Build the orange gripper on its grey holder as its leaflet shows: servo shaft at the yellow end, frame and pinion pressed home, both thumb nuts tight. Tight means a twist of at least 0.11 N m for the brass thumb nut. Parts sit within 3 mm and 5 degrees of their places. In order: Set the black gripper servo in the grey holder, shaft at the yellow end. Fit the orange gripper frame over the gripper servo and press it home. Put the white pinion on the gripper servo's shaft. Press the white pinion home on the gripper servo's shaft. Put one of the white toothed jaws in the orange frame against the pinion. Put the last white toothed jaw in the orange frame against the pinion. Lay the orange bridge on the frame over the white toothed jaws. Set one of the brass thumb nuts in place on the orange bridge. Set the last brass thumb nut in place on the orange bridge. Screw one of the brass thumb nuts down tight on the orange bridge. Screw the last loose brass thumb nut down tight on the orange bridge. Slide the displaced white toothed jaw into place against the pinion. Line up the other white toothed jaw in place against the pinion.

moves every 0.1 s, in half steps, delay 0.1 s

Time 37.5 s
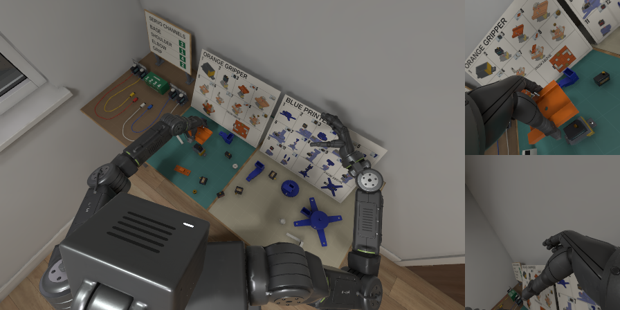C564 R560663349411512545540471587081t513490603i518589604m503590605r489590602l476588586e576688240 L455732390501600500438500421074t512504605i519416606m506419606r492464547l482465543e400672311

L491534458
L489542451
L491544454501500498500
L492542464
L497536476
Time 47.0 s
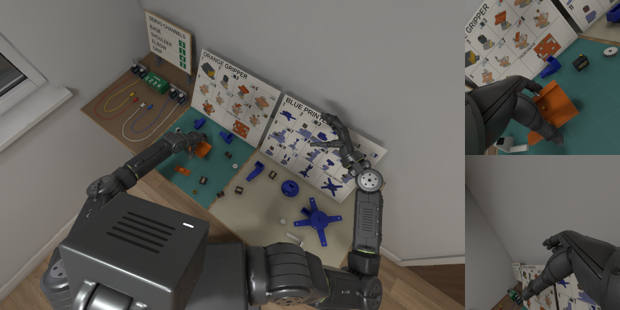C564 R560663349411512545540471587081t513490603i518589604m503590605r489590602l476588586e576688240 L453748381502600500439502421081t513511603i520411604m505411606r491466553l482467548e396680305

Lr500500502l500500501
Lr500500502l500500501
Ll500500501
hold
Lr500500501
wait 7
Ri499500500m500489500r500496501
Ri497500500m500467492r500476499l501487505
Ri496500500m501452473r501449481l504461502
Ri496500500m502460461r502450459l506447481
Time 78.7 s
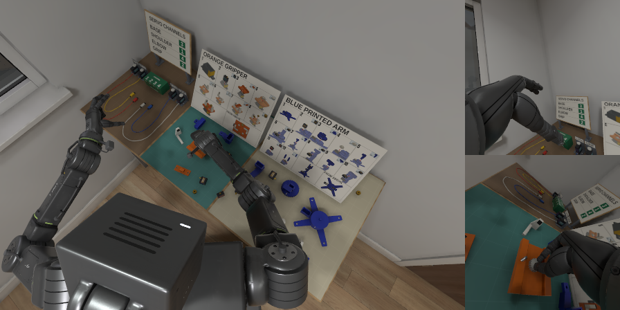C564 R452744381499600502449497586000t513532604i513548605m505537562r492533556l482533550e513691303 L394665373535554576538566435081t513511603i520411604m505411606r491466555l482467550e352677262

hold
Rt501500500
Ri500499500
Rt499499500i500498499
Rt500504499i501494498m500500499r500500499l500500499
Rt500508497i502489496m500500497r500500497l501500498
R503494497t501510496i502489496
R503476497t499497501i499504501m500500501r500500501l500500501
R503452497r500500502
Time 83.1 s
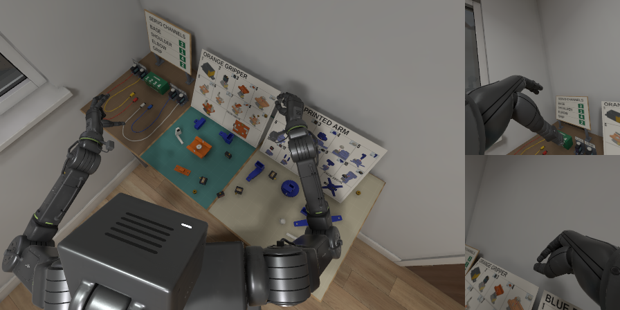C564 R532663379460554574534433566000t513531604i513547605m505537562r492533555l482533550e561698271 L395664373535554576538566435081t513511603i520411604m505411606r491466555l482467550e352677262

hold
B500500498
B500501490
B501503478
B502504465
B502505453
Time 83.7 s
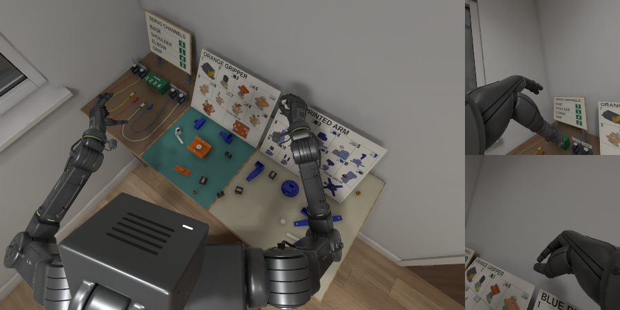C564 R536663377462554576536433565000t513531604i513547605m505537562r492533555l482533550e562698269 L399664376538554575536566434081t513511603i520411604m505411606r491466555l482467550e353677265

B502506443
B503507435
B504508429
B504508425
B503508423
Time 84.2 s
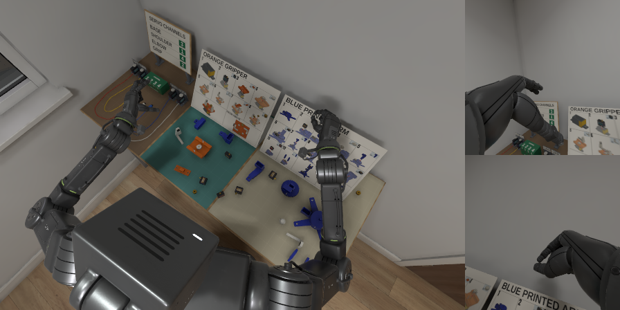C564 R563663360479554582549433556000t513531604i513547605m505537562r492533555l482533550e565698249 L429664389553554565521566428081t513511603i520411604m505411606r491466555l482467550e360677291

B503509423
B504509425
B504508430
B503506437
B502506445
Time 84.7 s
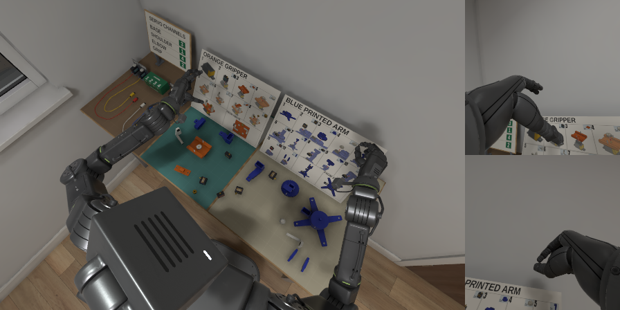C564 R591663331503554584563433540000t513531604i513547605m505537562r492533555l482533550e562698224 L470664396569554548501566425081t513511603i520411604m505411606r491466555l482467550e377677321

B502505455
B502504466
B501502479
B500501491
hold
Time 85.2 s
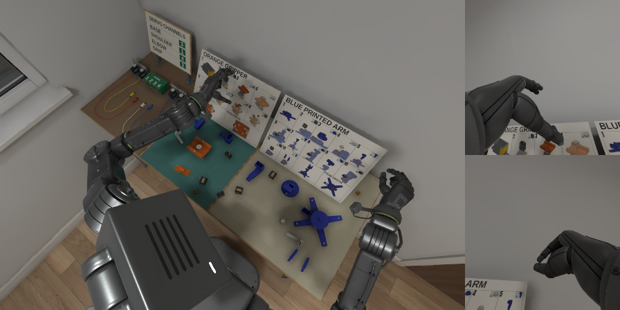C564 R602663312516554583568433530000t513531604i513547605m505537562r492533555l482533550e557698210 L493664395575554537489566426081t513511603i520411604m505411606r491466555l482467550e389677335

hold
hold
hold
hold
L508508481503504505500t500493501i500505501m500502499
L518518459507508512500t500488501i500511501m500508499
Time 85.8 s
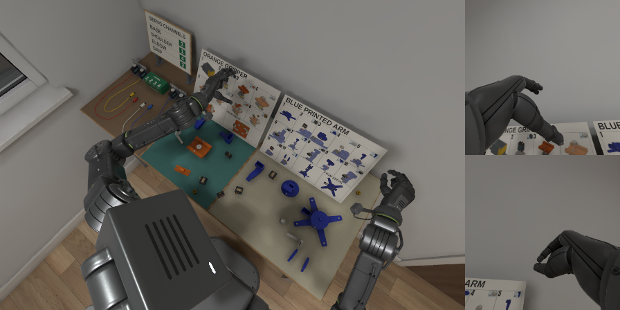C564 R603663312516554583568433530000t513531604i513547605m505537562r492533555l482533550e557698210 L493665395576554537489566426081t513510603i520411604m505411606r491466555l482467550e389677335

L535532431512516524500t500485501i500514501m500512500
L548544406518520532500t499487500i500512500m500513500
L559554390518526537500t500488500i500512500m500513500
L564558381520530539500t500486500i500511500m500512500
L565560377519534541500t500492500i500512500m500512500e534504518
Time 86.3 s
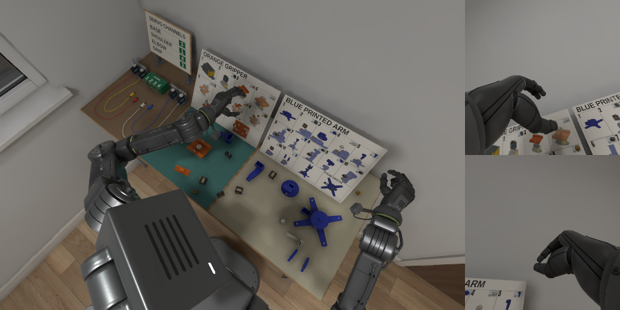C564 R603663312516554583568433530000t513531604i513547605m505537562r492533555l482533550e557698210 L503674377568566533465568436045t513488605i519432605m505430605r491466555l482467550e392679335

L565562377517536540500t500495500i500510500m500512500e544504521
L566562375517536542500t500497500i500505500m500505500
L564562375515538542500t500497500i500503500m500505500
L566562375513538539500t500497500m500502500
L566562375512540539500t500497499i500503499
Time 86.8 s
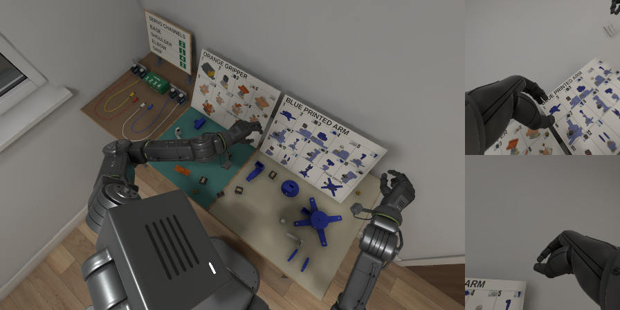C564 R603663312516554583568433530000t513531604i513547605m505537562r492533555l482533550e557698210 L516687353554580527434560456028t513482605i519442605m505441605r491466555l482467550e403682339

L566562375510542538500t501485496i500508498m500507498r500500498l501500499
L566562375510542538500t500497500i500501500m500501500r500501500l500500501e596514514
L565562377508544538500t501490498i500504499m500505498r500500499l500500499
L565562377506544537500t499506502i500495501m500497501r500500501l500500501
L566562375504546535500m500497501
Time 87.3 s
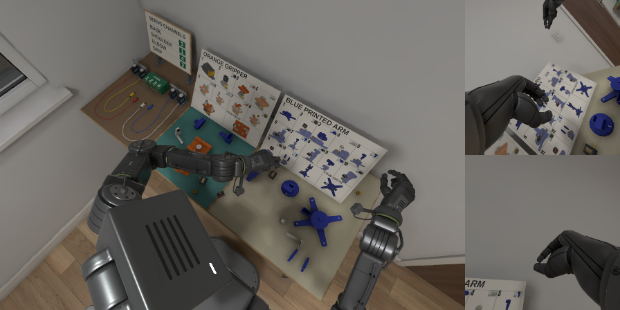C564 R603663312516554583568433530000t513531604i513547605m505537562r492533555l482533550e557698210 L528699331540589520413544478014t513472603i520446604m505446604r491466555l482467549e417686341

L566562375503546534500
L566562375501546534500
L565562377499546533500
L565562377497546532500t500501500
L563562377497548530500e622486467
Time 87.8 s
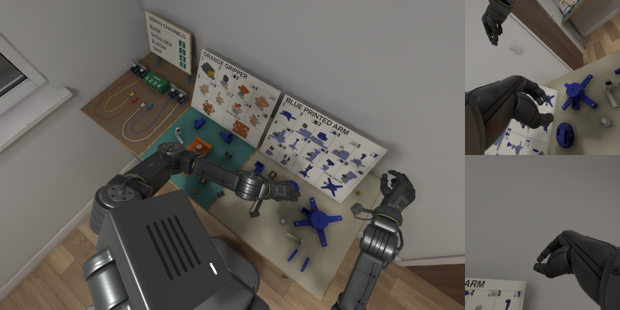C564 R603664312516554583568433530000t513531604i513547605m505537562r492533555l482533550e557698210 L541712307523597511403522508024t512479605i520442605m505442605r491466555l482467550e440687339

L563562377495548530500
L563564379492546529500
L558568388490542526500
L550574402491538522500e593486440
L535578431494526515500e565492448
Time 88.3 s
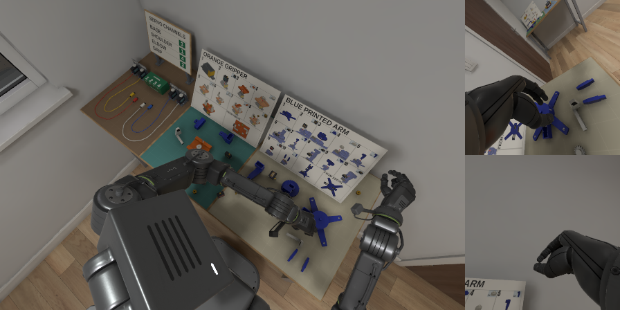C564 R603664312516554583568433530000t513531604i513547605m505537562r492533555l482533550e557698210 L554726283505600503407503537025t512479604i520442605m505442605r491466555l482467550e463685330

L520580460496516507500
L509568482
L502552494
L498532499
hold
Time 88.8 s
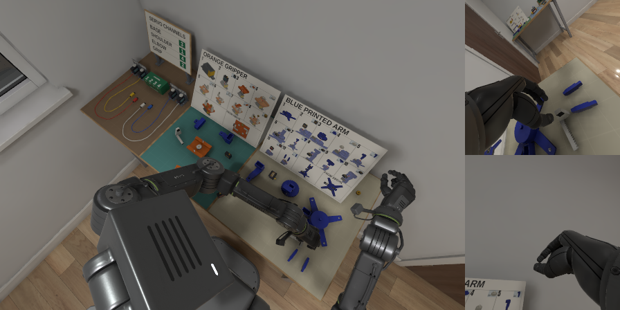C564 R603663312516554583568433530000t513531604i513547605m505537562r492533555l482533550e557698210 L557739276500600500411500546025t512479604i520442605m505442605r491466555l482467550e472686322

hold
hold
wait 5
L496498501
hold
hold
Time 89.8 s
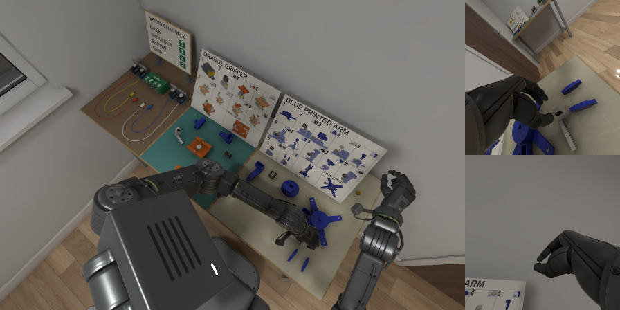C564 R603664312516554583568433530000t513531604i513547605m505537562r492533555l482533550e557698210 L557741276500600500411500546025t512479604i520442605m505442605r491466555l482467550e471686321

hold
hold
L497516497
L497532495
L498546493500502500500
L499550496
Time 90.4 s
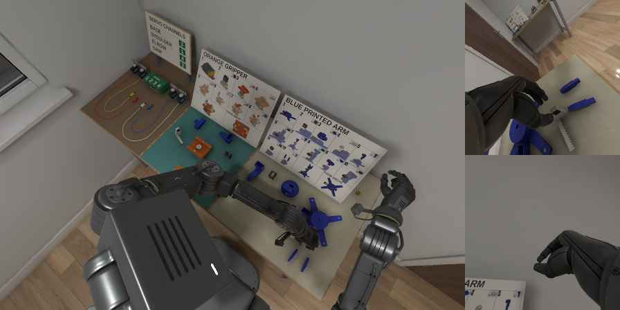C564 R603664312516554583568433530000t513531604i513547605m505537562r492533555l482533550e557698210 L557744276500600500411500546025t512479604i520442605m505442605r491466555l482467550e471687321

L499546498
L496538499
hold
L496510499
hold
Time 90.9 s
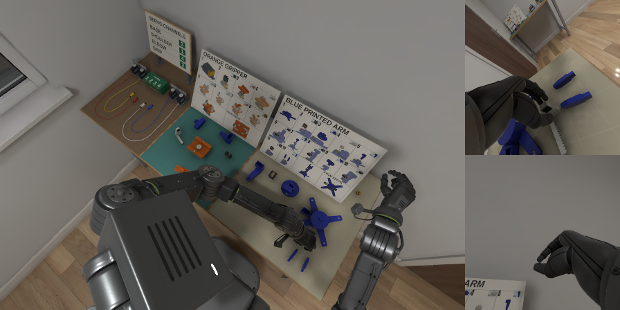C564 R603664312516554583568433530000t513531604i513547605m505537562r492533555l482533550e557698210 L557752276500600500412500547025t512479604i520442605m505442605r491466555l482467550e471689317

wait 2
Lt500497500i500502500m500503500
Lt500495500i500505500m500505500
Lt500495500m500505500
Lt500495500i500505500m500505500
Lt500496500i500505500m500505500
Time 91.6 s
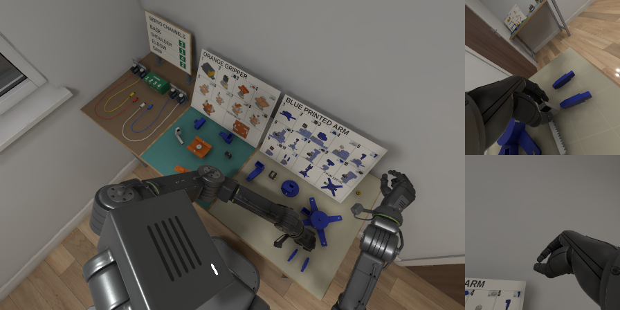C564 R603664312516554583568433530000t513531604i513547605m505537562r492533555l482533550e557698210 L557752275500600500412500547017t512475605i520446605m505446605r491466555l482467550e471690317

Lt500496500i500505500m500505500
Lt500495500i500505500m500505500
Lt500495500i500505500m500505500
Lt500498499i500501499m500501499
Lt501493498i500503499m500503498r500500499l500500499
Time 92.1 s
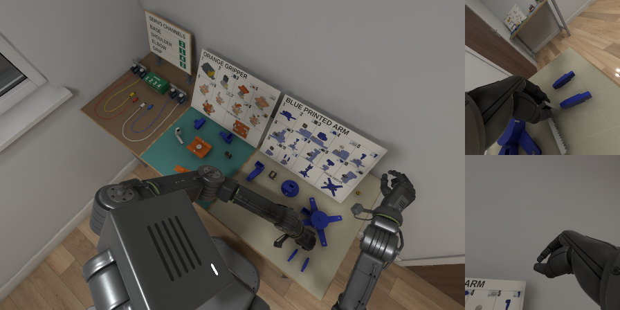C564 R603664312516554583568433530000t513531604i513547605m505537562r492533555l482533550e557698210 L557752275500600500412500547007t512471605i520451606m505452606r491466555l482467550e471690317

Lt501489496i499504498m500504497r500500497l501500498
Lt501487495i499506498m500506497
Ll501500498
Lt501488496i499506498m499507497r500500498l501500498
Lr500500498
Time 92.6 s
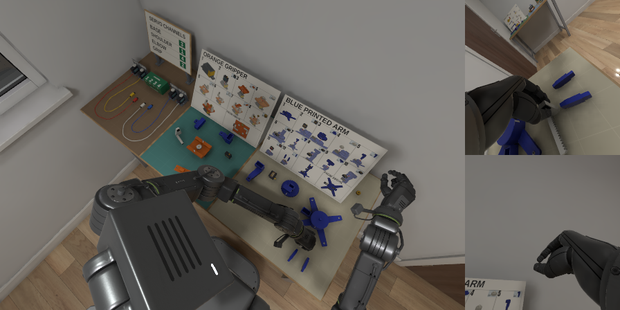C564 R603664312516554583568433530000t513531604i513547605m505537562r492533555l482533550e557698210 L557752276500600500412500547006t513470604i520452605m506452605r491466553l482467548e471690317

Lr500500498l500500498
hold
Lr500500498l500500498
hold
L498496499
L498478499m500506498r500499498l500499499
L498456501
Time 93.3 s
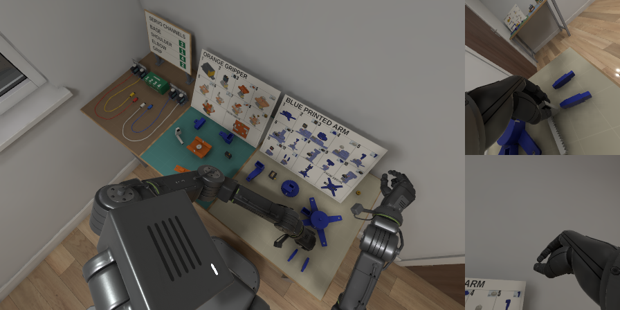C564 R603664312516554583568433530000t513531604i513547605m505537562r492533555l482533550e557698210 L557752276500600500412500547006t512470604i520452605m505452605r492466549l482467545e471690317

L496432501
L492416506499502498500
L481408522497510489500e479472558
L465408540493520475500e452472580
L446422563490532462500t502488496r500499499l500499499
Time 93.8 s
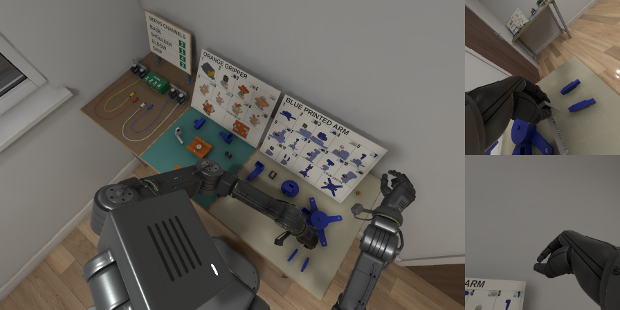C564 R603664312516554583568433530000t513531604i513547605m505537562r492533555l482533550e557698210 L557740276502600500412502548006t512470604i520452605m506452606r492465548l482466544e470687322

L430440582489542451500
L421454592492548443500
L419460597493548438500
L421464600496546434500
L424462603501542434500
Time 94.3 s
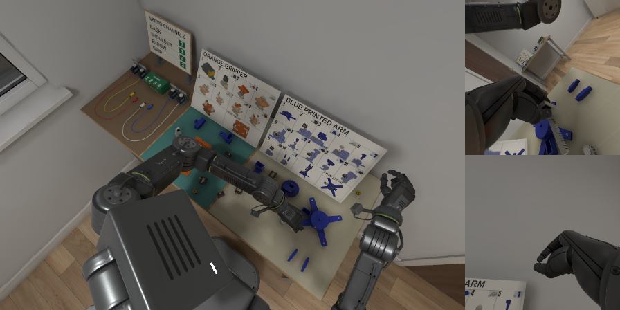C564 R603663312516554583568433530000t513531604i513547605m505537562r492533555l482533550e557698210 L545727291532594490434530569006t513470604i520452605m506452606r492465547l482465543e450680341

L424464605504540430500
L420464604508538429500
L412468608507532440500
L403474609507524456500
L397482610505510483500e413478506
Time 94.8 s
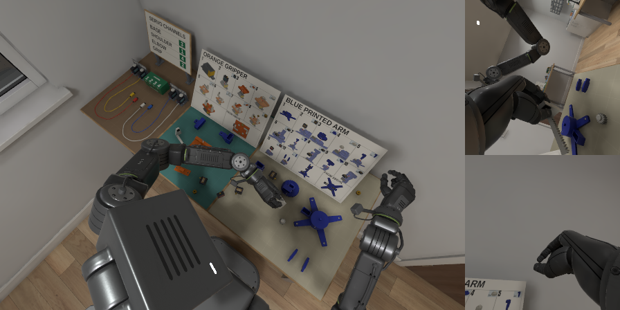C564 R603663312516554583568433530000t513531604i513547605m505537562r492533555l482533550e557698210 L530719310565573479473548584006t513470604i520452605m506452606r492465547l482465543e425686341

L392492606502498509500e417456520
L391498602497488530500e419440526
L390500599496482543500e424434526
L388502598497478547500e427430522
L388502598500476550500
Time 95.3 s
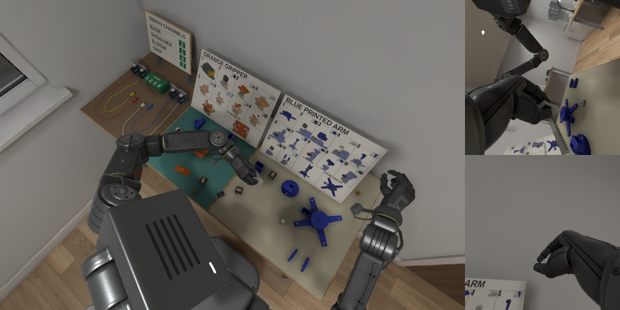C564 R603663312516554583568433530000t513531604i513547605m505537562r492533555l482533550e557698210 L509717331562576480472546584006t513470604i520452605m506452606r492465547l482465543e408679343

L388504598500474550500
L388502598502472551500
L388504597504472549500
L390504597506470550500
L391504595507470548500
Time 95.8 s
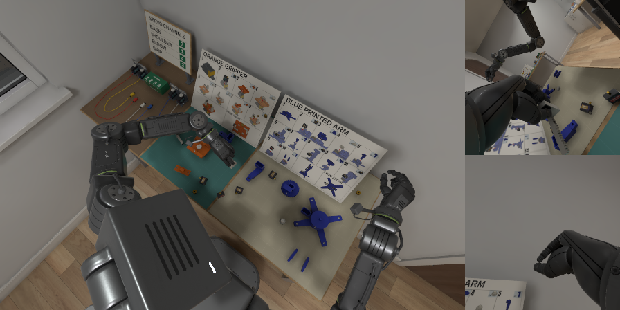C564 R603663312516554583568433530000t513531604i513547605m505537562r492533555l482533550e557698210 L487719350537592488444532577006t513470604i520452605m506452606r492465547l482465543e395666345

L391506595509470546500e470452502
L396514591510472545500
L405528583511474541500
L431548559508480529500
L459564534505488518500
